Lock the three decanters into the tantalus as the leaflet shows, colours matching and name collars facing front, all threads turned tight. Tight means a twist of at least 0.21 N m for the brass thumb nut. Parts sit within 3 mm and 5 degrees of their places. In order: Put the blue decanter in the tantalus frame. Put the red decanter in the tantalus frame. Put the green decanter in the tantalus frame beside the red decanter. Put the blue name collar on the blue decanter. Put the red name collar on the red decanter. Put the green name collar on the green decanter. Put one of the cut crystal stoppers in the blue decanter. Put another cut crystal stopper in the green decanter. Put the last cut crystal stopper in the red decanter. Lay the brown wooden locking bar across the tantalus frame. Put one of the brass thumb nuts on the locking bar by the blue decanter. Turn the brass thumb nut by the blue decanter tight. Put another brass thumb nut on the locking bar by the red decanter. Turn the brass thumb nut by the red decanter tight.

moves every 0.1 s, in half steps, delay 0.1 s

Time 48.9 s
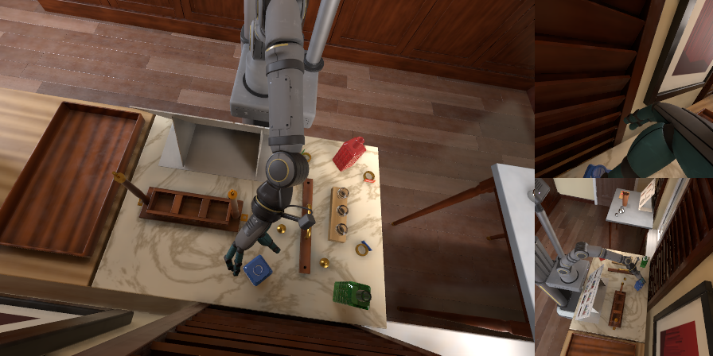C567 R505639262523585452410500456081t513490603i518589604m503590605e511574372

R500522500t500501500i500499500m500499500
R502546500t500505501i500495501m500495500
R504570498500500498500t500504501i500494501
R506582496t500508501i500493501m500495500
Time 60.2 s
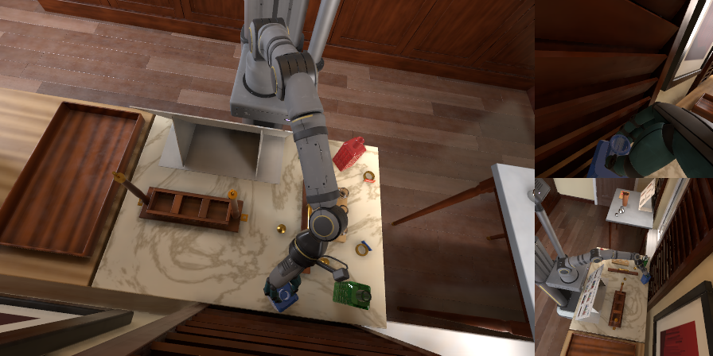C567 R523655244516585450405500470019t512522604i517553606m503554606e522599353

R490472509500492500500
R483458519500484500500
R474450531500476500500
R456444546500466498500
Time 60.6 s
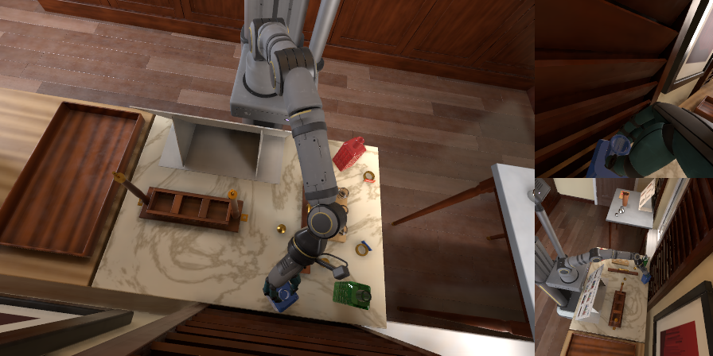C567 R521650246519585451407500463019t512522604i517553606m503554606e519593356

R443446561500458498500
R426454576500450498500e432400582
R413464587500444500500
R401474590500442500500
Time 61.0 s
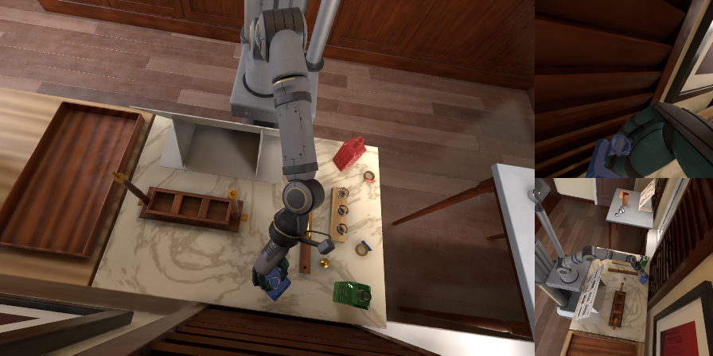C567 R512644256531585457419500442019t512522604i517553606m503554606e509578367

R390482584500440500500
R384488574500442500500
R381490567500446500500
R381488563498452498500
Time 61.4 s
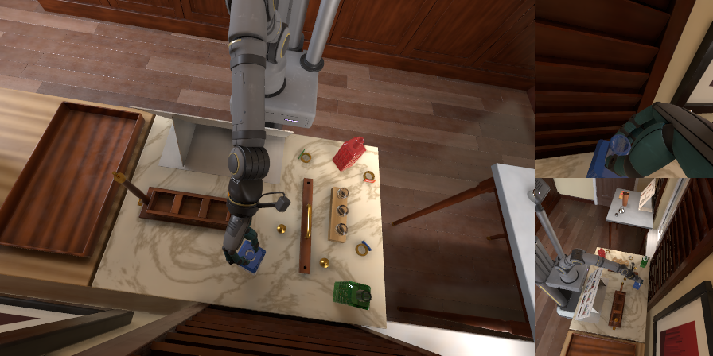C567 R497643268541586468437501422019t512522604i517553606m503554606e488574378

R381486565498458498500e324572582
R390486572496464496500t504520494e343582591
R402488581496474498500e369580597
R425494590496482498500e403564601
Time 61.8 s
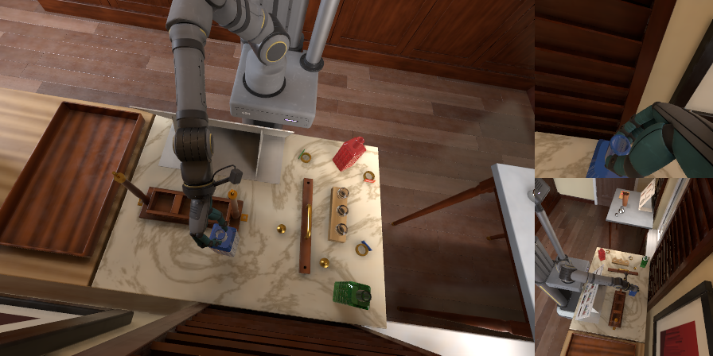C567 R479643280547585478458501409019t513522604i517553606m503553606e464584391

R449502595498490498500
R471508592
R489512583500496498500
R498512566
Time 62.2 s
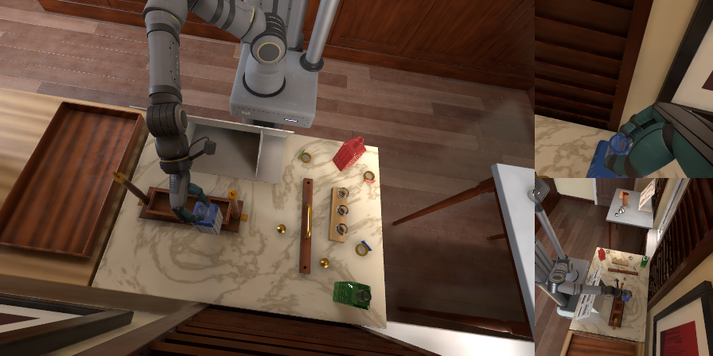C567 R473644293548585479461499408019t513522605i517553606m503553606e456588405

R501512550
R502508532
R501504518
R501500510
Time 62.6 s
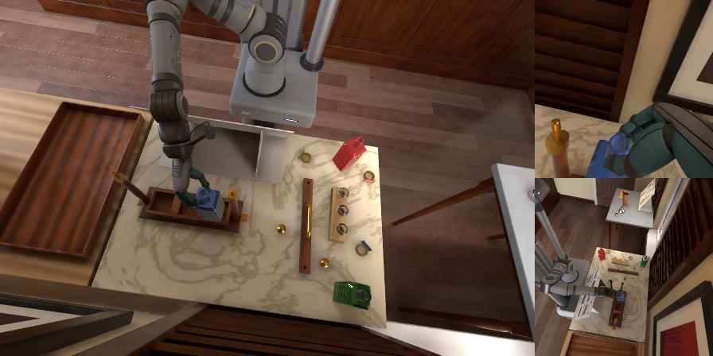C567 R473646301549585480462500407019t513522605i517553606m503553606e456588411

R500498504
hold
hold
hold
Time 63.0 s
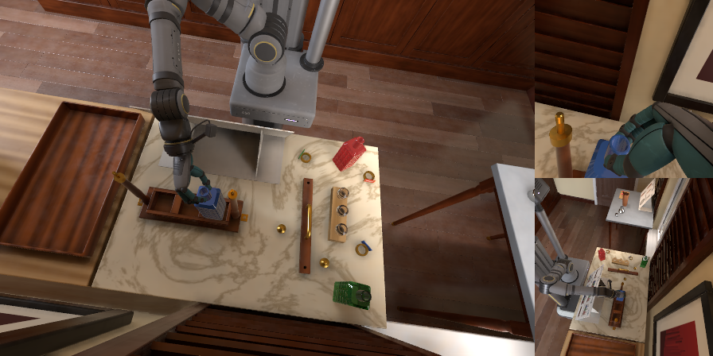C567 R473647301549585480462500407019t513522605i517553606m503553606e456588412

hold
R500498498
R502498498t501521494
hold
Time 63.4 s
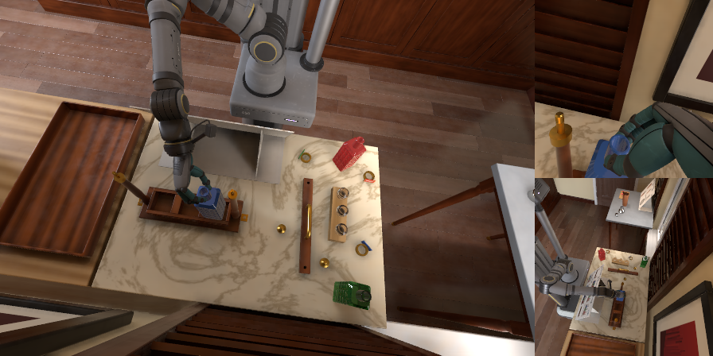C567 R473647301549585480462500407019t513522605i517553606m503553606e456588411

hold
hold
hold
hold
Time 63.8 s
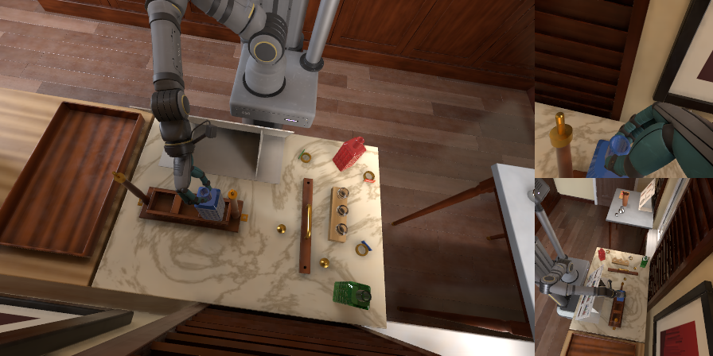C567 R473647301549585480462500407019t512521605i517552605m503553606e456588411

R500496502
R502498504
R506500504
R508502506500498500500
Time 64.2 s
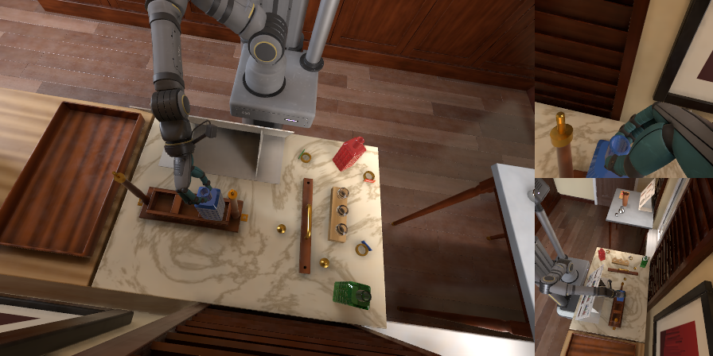C567 R473647301549585480462500407019t512521605i517552605m503553606e456588412

R508502506
R506502506
R506502504500498500500
R504504502t504521493m500492497
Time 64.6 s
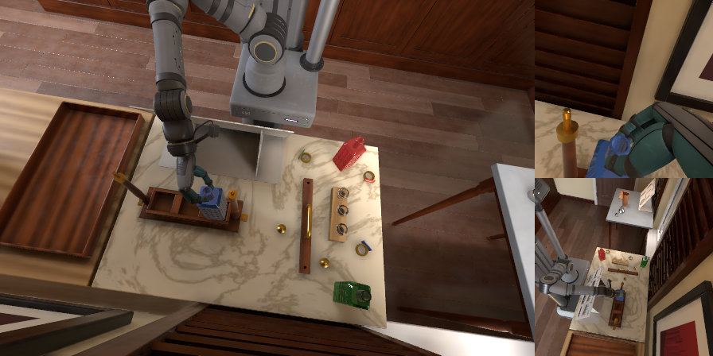C567 R475648302549585480463500407019t512521605i517552605m503553606e456588412

R502506502
R502508500
R502510500
R502512500
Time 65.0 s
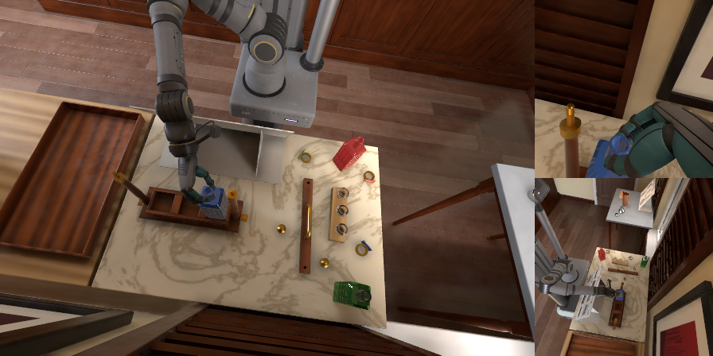C567 R475650302549585481464500407018t513522605i517552605m503553606e456588411

R502512500
R504510500
R504510498
R504510498
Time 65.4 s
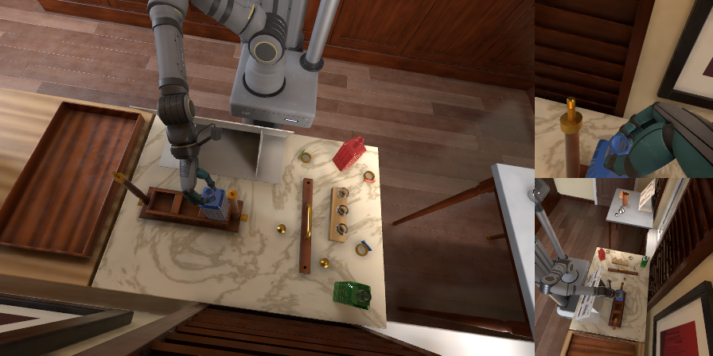C567 R476652302549585481464500407018t513522605i517552605m503553606e455589411

R504510498
R504510498
R504510500
R502512500
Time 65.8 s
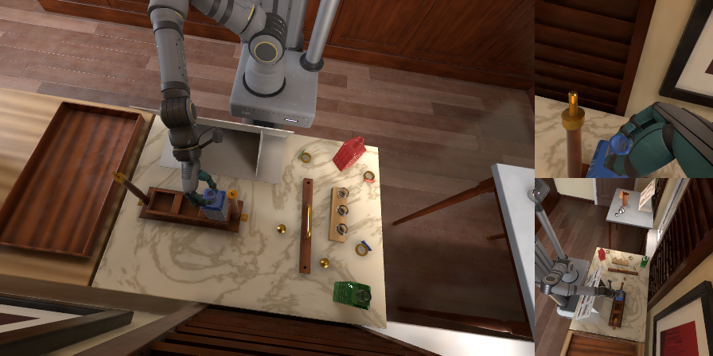C567 R476654302549585481464500407018t513522605i517552605m503553606e455589410

R502512500t502521493
R502510500
R500508500
R500506500
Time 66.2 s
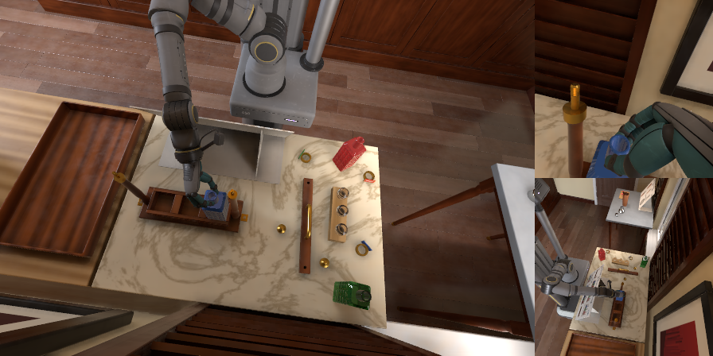C567 R477656302549585481464500407018t512522605i517552605m503553606e455589409

hold
R500500500
hold
hold
R500496500
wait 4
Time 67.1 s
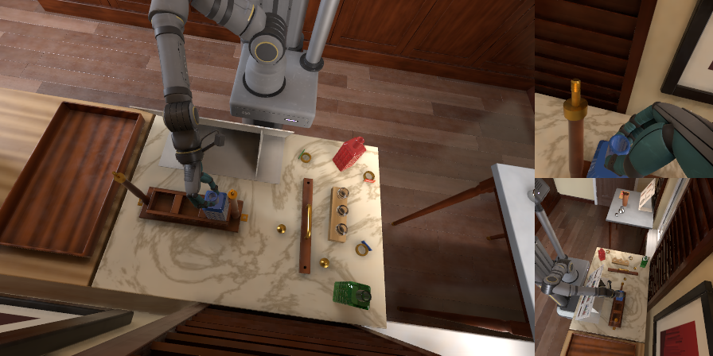C567 R477657302549585481464500407022t512519605i518554606m503554606e455589409

hold
R500500498t501514496i500491497m501495498
Rt500503500i500498500m500499500
Rt500499500i500501500m500501500
Rt500499500i500502500m500502500
Rt500499500i500502500m500502500
Rt500499500i500503500m500503500
Rt500495500i500508500m500508500
Rt500490499i500512499m500512499
Rt500486499i500515499m500515499
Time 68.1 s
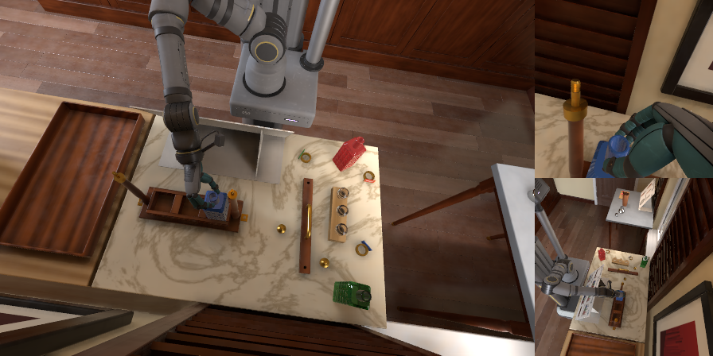C567 R477657302549585481464500407031t512516605i518559606m503560606e455589408

Rt500491500i500511500
Rm501506500
hold
hold
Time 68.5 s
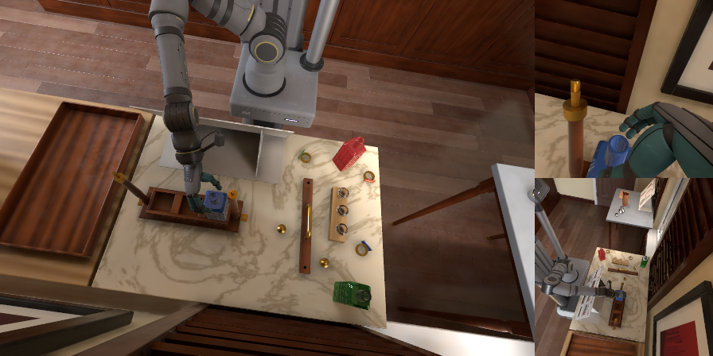C567 R477657302549585481464500407054t512505605i518572606m504573605e455589408

hold
R498496500
R494482502
R490466503
R486444505
R488422505500504498500
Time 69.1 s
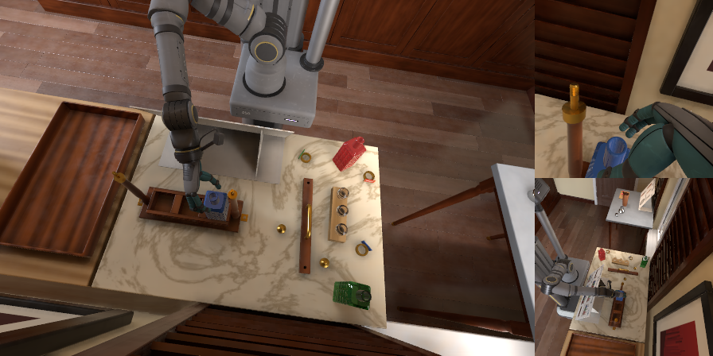C567 R476653302549585481464500407054t512505605i518572606m504573605e455589410

R494394502500508498500
R510374497500512498500e535452524
R547374487500516496500e558430507
R587390475498518496500e579412488
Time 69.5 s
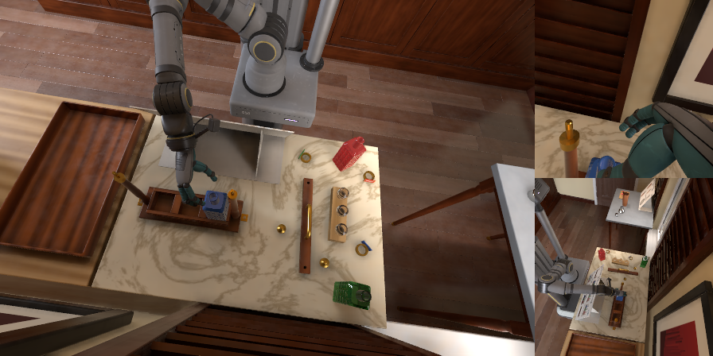C567 R475638302549585478459500409054t512505605i518572606m504573605e459583414

R622422465498520496500e602404468
R644448458498520496500e624404455
R656470453498522496500e639416448
R658482455498524496500e649430446
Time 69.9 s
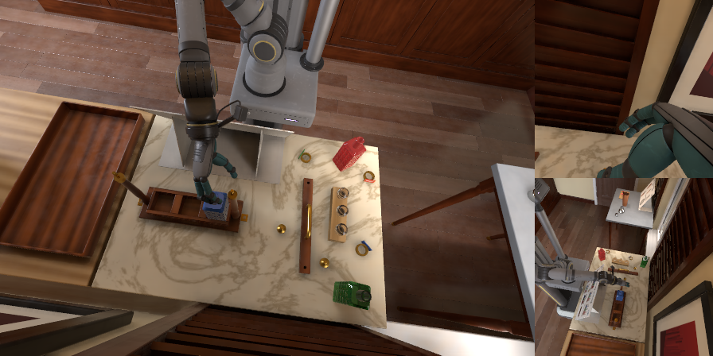C567 R496625296548583472449500414054t512505605i518572606m504573605e477569408

R654492458498524496500
R648496460498524496500e638464452
R650496468496524496500e608482456
R657494477496526496500
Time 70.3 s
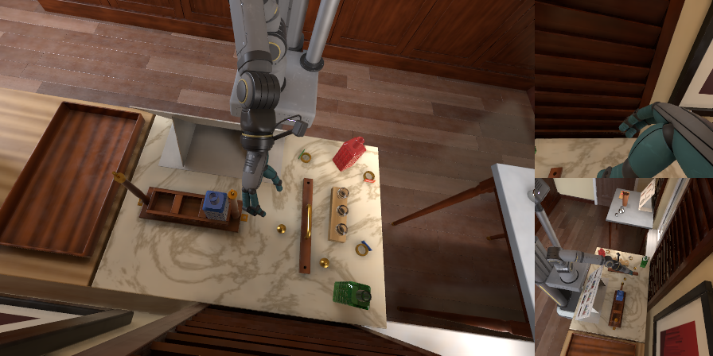C567 R517625290546583467439501420054t512505605i518572606m504573605e498562400

R662492495494526496500
R665494513494528496500
R659496543494528496500
R650498570494528496500
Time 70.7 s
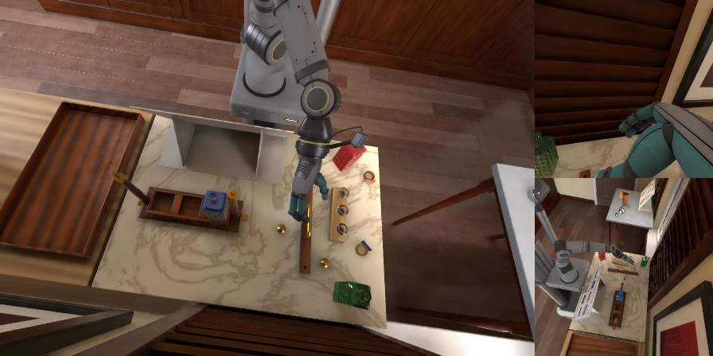C567 R542624289541581459429501430054t512505605i518572606m504573605e505563393

R632498599494528496500
R613500620494528496500
R592500637496528496500
R574500650496528496500
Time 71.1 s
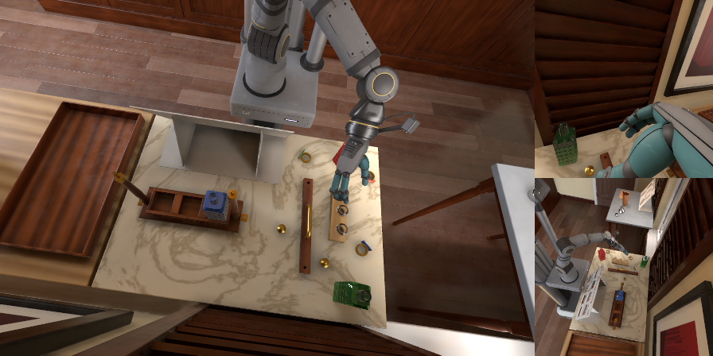C567 R564624306535578449418500443054t512505605i518572606m504573605e512562395

R559500657496526496500
R549502662498526498500
R543506664498524498500
R541512664498524498500
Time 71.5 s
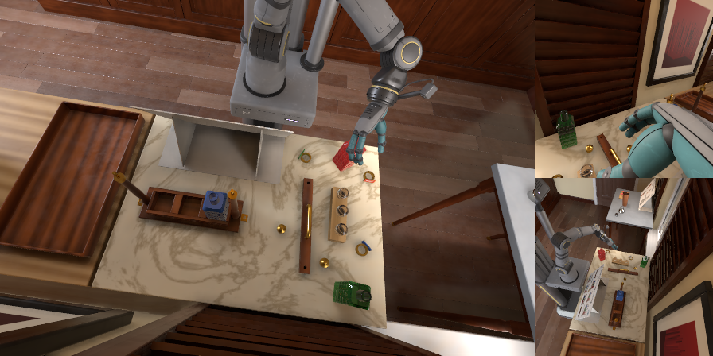C567 R573624330529576442411500455054t512505605i518572606m504573605e517560404

R539522662498524498500
R539534656498522498500
R535564632500522498500
R532596604500520500500
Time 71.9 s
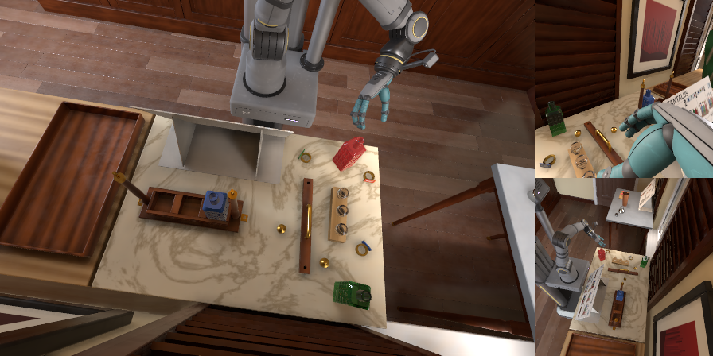C567 R579627352524575438406501465054t512505605i518572606m504573605e521563396

R523618563500518500500
R516624527500514502500
R508604500
R505578486
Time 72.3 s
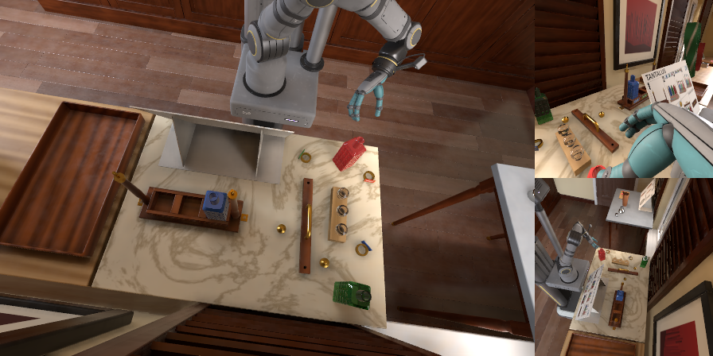C567 R583646362517574435403500474054t512505605i518572606m504573605e535572383

R501546484
hold
hold
hold
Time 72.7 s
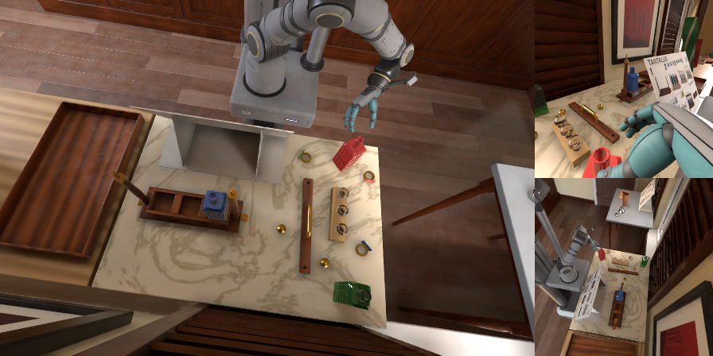C567 R583652360517575435403500475054t512505605i518572606m504573605e538575380

R498500498
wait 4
R496498498
hold
hold
hold
R499514490i500499500m500498500
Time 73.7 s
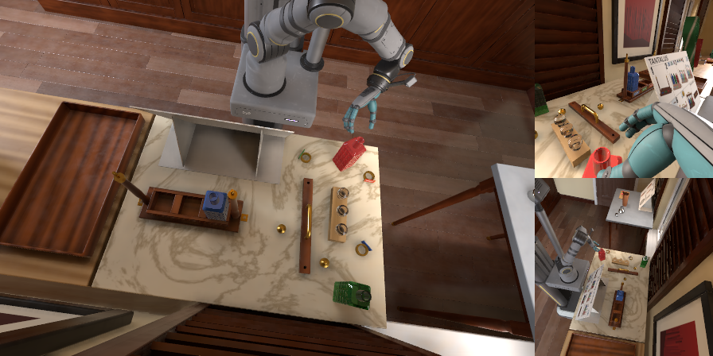C567 R583652360517575436403500475054t512505605i518572606m504573605e538575380

R503528482498500500500t500503500i500496500m500495500
R507544474
R506550470i500496500m500495500
R504544472t500503500i500496500m500495500
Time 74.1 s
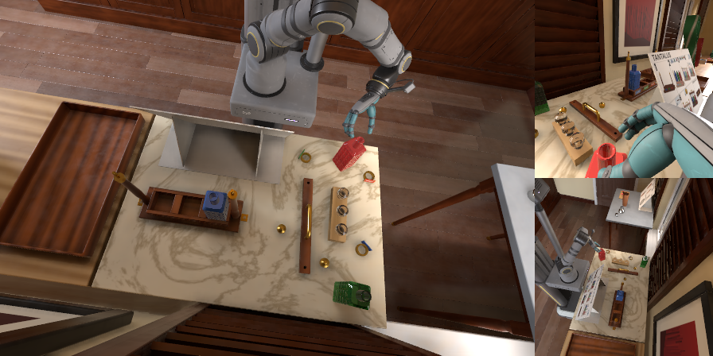C567 R584657357517574435403500475048t512508605i518569606m504568605e540578378

R503534478i500495500m500495500
R501520486t500503500i500495500m500495500
Rt500504500i500494500m500495500
Ri500494500m500495500
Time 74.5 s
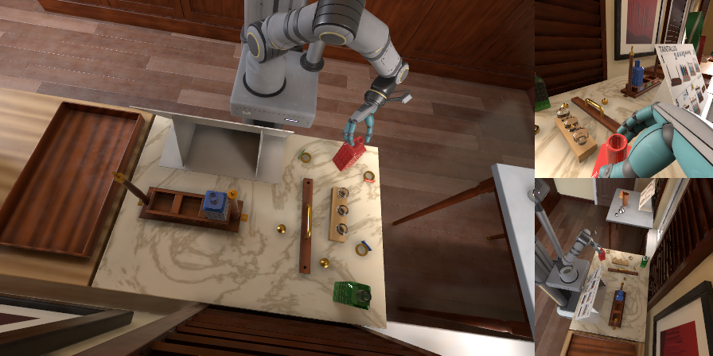C567 R585662354517574435403500475038t512511605i518563606m504561605e542581376

Rt500504500i500494500m500495500
Rt500505500i500494500m500495500
Rt500506500i500494500m500495500
Rt500506500i500493500m499500500
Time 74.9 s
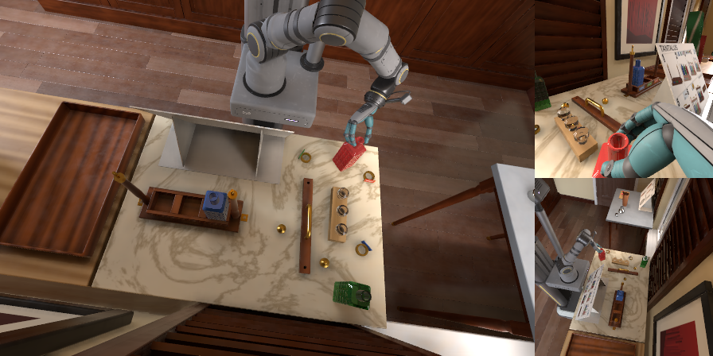C567 R585662354517574435403500475025t512517605i518555606m504556606e542581376

R498500500t500506500i500493500m500501500
Rt500507500i500498500
Rt500503500i500496499m500499500
Rt501509498i499491497m500496499
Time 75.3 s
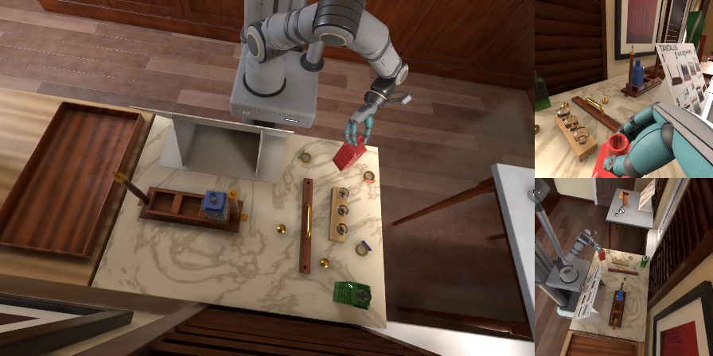C567 R585662354517574435403500475022t513521605i518554606m504557606e542581376

R498498500t501514496i499485495m500493498
R498490500t502519493i499483493m500493497
R498480500i499484494
R498466498t501515496i499487496m500495499
R498456498t503517495i499487496
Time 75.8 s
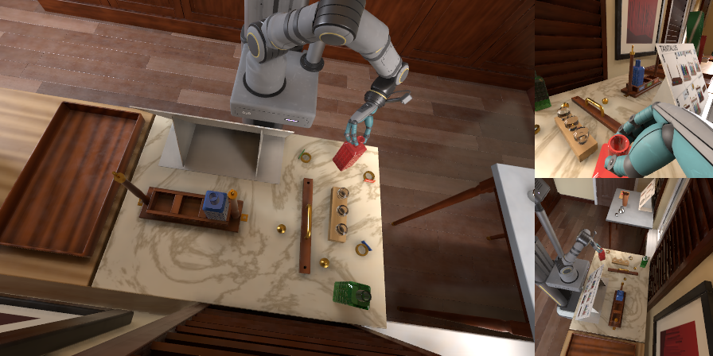C567 R585661354517574435403500475019t511521604i518551606m503554605e541580376

R498464498t504520494i499486495m500494498
R498474500t505522493i498485494m501493497
R496486502i498485494
hold
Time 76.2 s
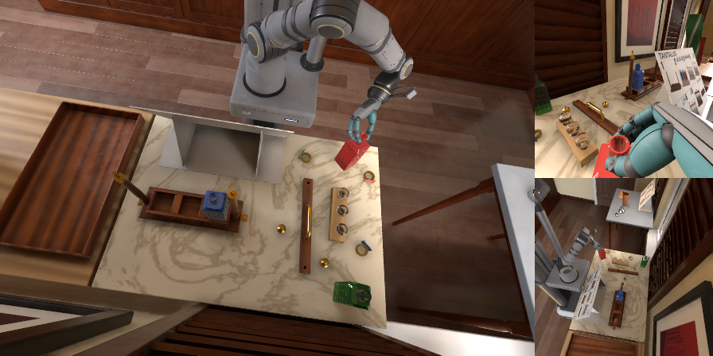C567 R585656354517574435403500475019t511521604i517551606m503554605e539578378

Rt504521494m500494498
hold
hold
R498494498
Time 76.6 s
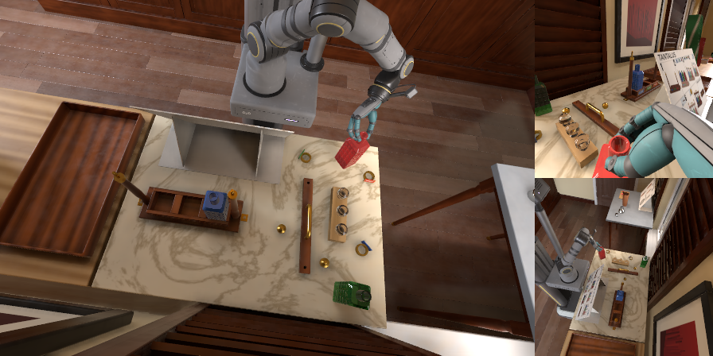C567 R584656354517574435403500475019t511521605i517551606m503554605e539578378

R496490498
R492480494500502498500e488494497
R485468491500504498500e480486501
R477448483500506500500
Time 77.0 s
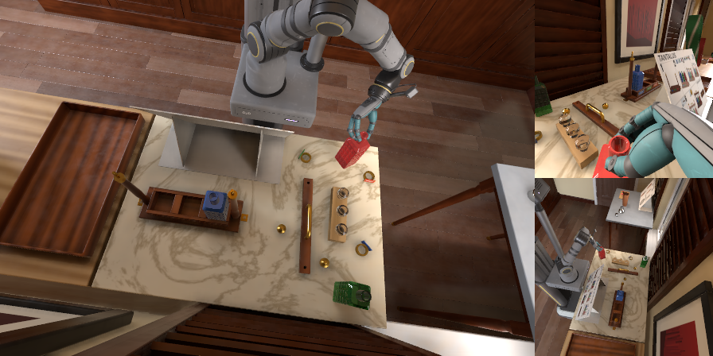C567 R584654353517574435403500475019t511521605i517551606m503554605e538577377

R469430478500508500500
R458408470500510500500t505522493
R452390465500512500500
R444376457500514500500
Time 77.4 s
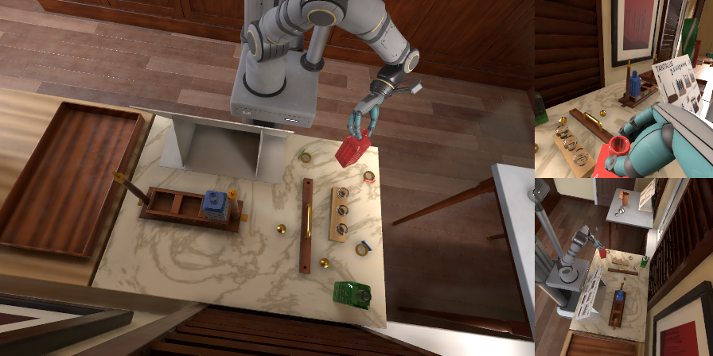C567 R579642349514574434402500480019t512521605i517551606m503554605e529570382

R439368453500516500500
R435366447500518500500
R433366444500520500500
R430372438498520500500
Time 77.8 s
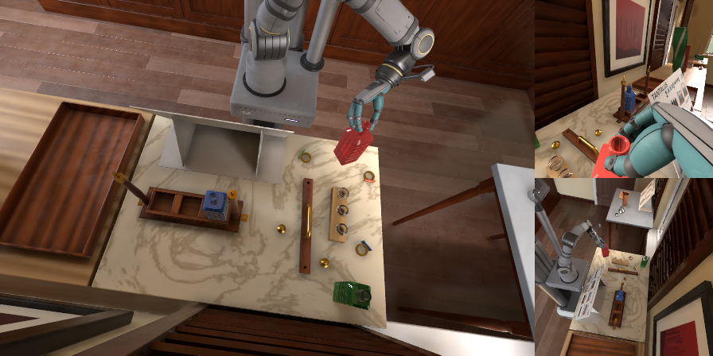C567 R570624342509575434401501488019t512521605i517551606m503554605e520562395

R424378432498522500500
R416392428498522500500
R406404427500522500500
R392422432500522500500
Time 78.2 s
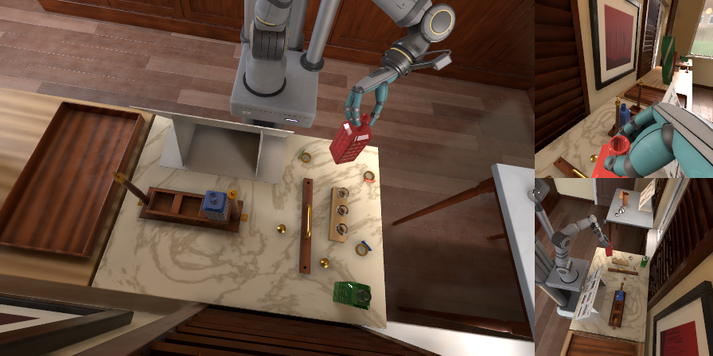C567 R557605330500575433400501501018t512521605i517551606m503554605e517560404

R381438440498522500500
R367454453498524500500
R356466468498524502500
R349476482500522500500
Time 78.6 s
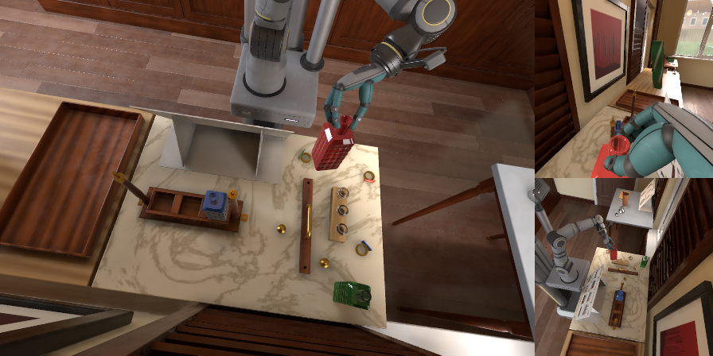C567 R540597322493575434401501511018t512521605i517551606m503553605e517560411

R343484495500522500500
R342490505500520500500
R340494511500520500500
R341500515500520500500e514510543
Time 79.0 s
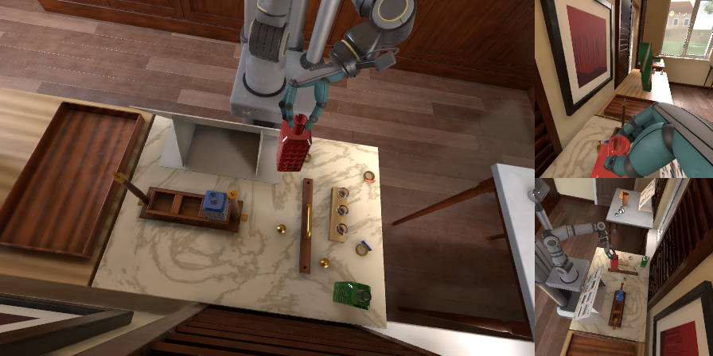C567 R516595321486575435403500522018t512521605i517551606m503553605e518560421

R341506515500518500500
R342514513500516500500
R344524511500514500500
R348538504500512500500
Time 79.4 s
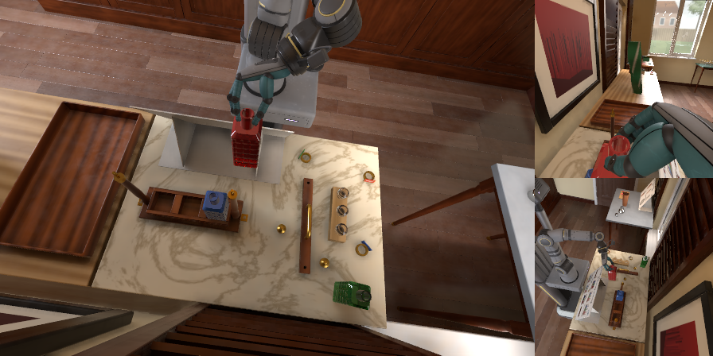C567 R489597323479575437405501532018t512521605i517551606m503553605e520561424

R352550496498510502500
R361564488
R369578479
R380592471500502500500
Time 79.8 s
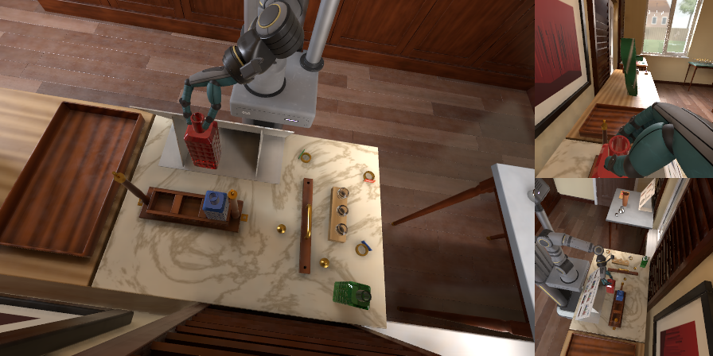C567 R469605323476574438407500536018t512521605i517551606m503553605e517560420

R390604464
R402612459
R411618455
R421618454
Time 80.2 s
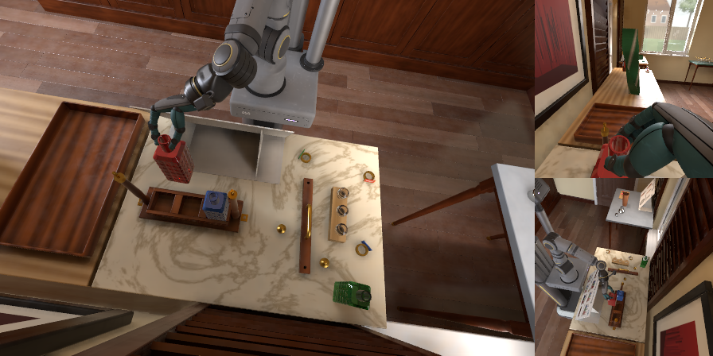C567 R451620317476575438407500537018t512521605i517551606m503553605e509560406

R433614456t503521493m500495498
R446602461
R456588468
R469568476
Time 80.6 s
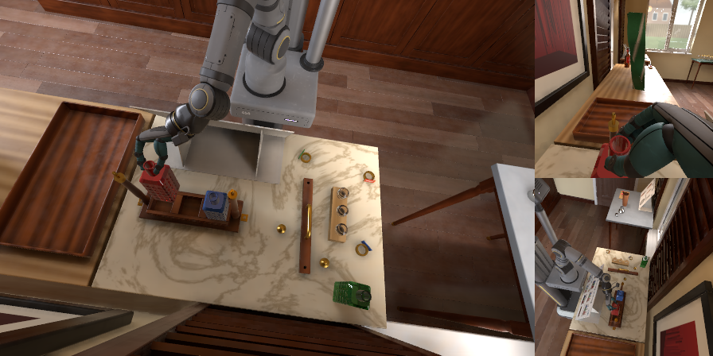C567 R440639310476575438407500537018t511521604i517551606m503554605e499563393

R479550481
R489530489
R494516492
hold
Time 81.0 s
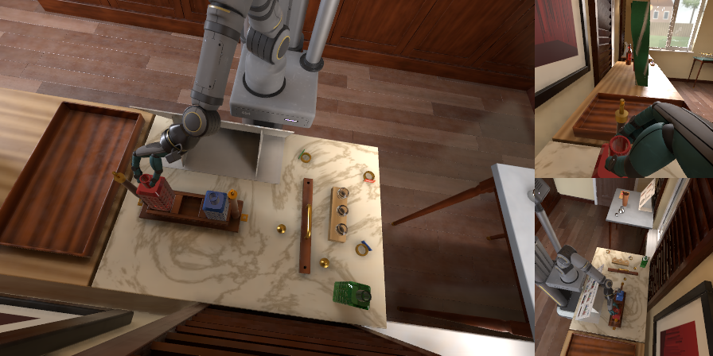C567 R437646308476575438407500537018t511521604i517551606m503554605e496566388

hold
hold
hold
hold
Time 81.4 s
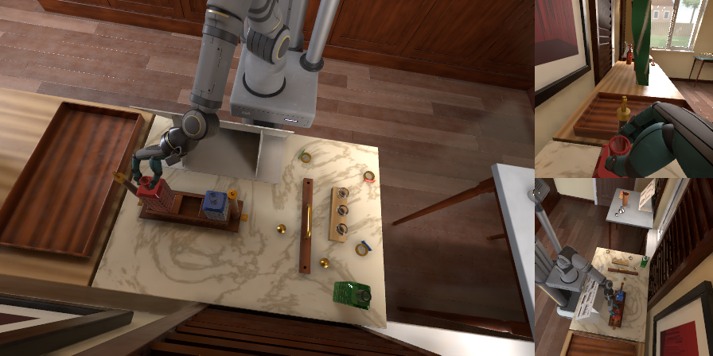C567 R437647308476575438407500537018t511521604i517551606m503554605e495566387

R502498502
hold
hold
R502496502
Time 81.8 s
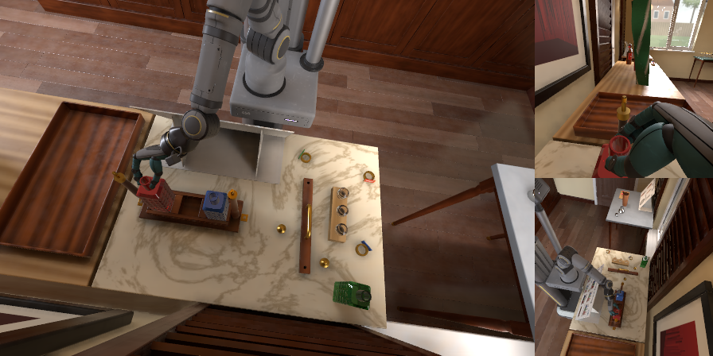C567 R437647308476575438407500537018t511521604i517551606m503554605e495566387

hold
hold
R500498502
hold
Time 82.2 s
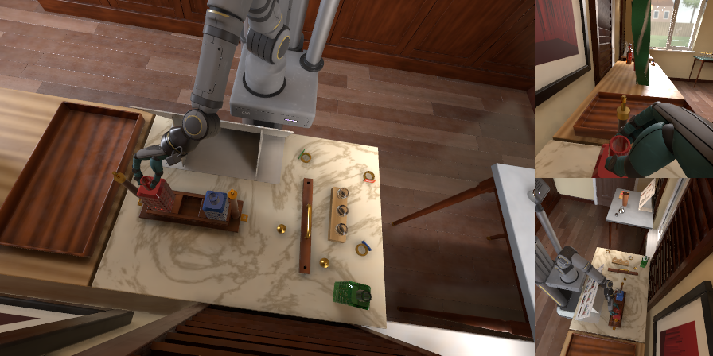C567 R437647308476575438407500537018t511521604i517551606m503554605e495566387

R498500502
R496500504
R494502504
R492502506500498500500
